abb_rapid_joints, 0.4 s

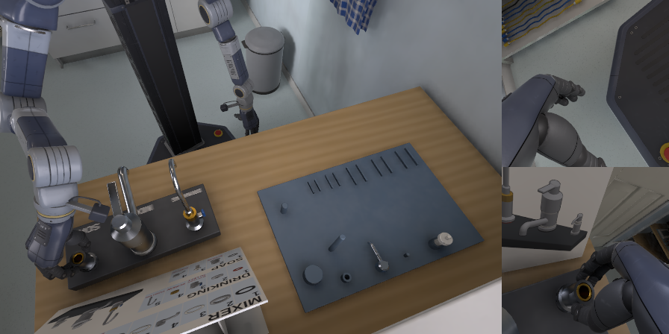R joints 68 40 -70 94 5 -91 66, 480 -426 881, 1 1 -100, 47 -88 0, 26, tips 14 26 124, 24 67 125, 6 67 125, -10 43 56, -22 42 51. L joints -12 -19 15 37 24 -12 -24, 82 240 435, -49 0 -87, -87 0 49, 96, tips 15 12 123, 21 -106 124, 4 -106 125, -13 -107 122, -28 -104 102. Torso joints 606. Base. Camera 803 -199 1505, -42 28 -86, 57 82 0
T_ROB_R: MoveAbsJ [68.3,40.2,-70.4,94.2,4.8,-91.3,65.9], vmax, fine, tool0;
T_ROB_R: g_MoveTo 26.1;
T_ROB_R: Set_thumb [13.6,26.3,124.0];
T_ROB_R: Set_index [23.9,67.4,124.8];
T_ROB_R: Set_middle [5.8,67.3,124.6];
T_ROB_R: Set_ring [-10.5,42.9,56.2];
T_ROB_R: Set_little [-22.0,41.5,51.3];
T_ROB_L: MoveAbsJ [-11.8,-18.6,14.5,37.0,23.5,-12.0,-24.4], vmax, fine, tool0;
T_ROB_L: g_MoveTo 96.0;
T_ROB_L: Set_thumb [15.0,12.0,123.1];
T_ROB_L: Set_index [21.1,-105.7,124.2];
T_ROB_L: Set_middle [4.0,-106.2,125.3];
T_ROB_L: Set_ring [-12.6,-106.9,121.5];
T_ROB_L: Set_little [-28.2,-104.4,102.2];
Set_torso [605.7];
Set_base [0.0,0.0,0.0];

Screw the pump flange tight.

T_ROB_R: MoveAbsJ [53.2,43.2,-61.6,83.8,-0.2,-107.9,90.6], vmax, fine, tool0;
T_ROB_R: g_MoveTo 10.8;
T_ROB_R: Set_thumb [16.5,37.4,122.0];
T_ROB_R: Set_index [23.4,62.7,123.8];
T_ROB_R: Set_middle [5.8,62.3,123.5];
T_ROB_R: Set_ring [-10.7,43.2,56.0];
T_ROB_R: Set_little [-21.6,41.6,51.4];
T_ROB_L: MoveAbsJ [-11.5,-18.8,14.3,37.5,23.3,-12.3,-24.3], vmax, fine, tool0;
Set_torso [604.8];
Set_base [0.1,0.1,0.0];
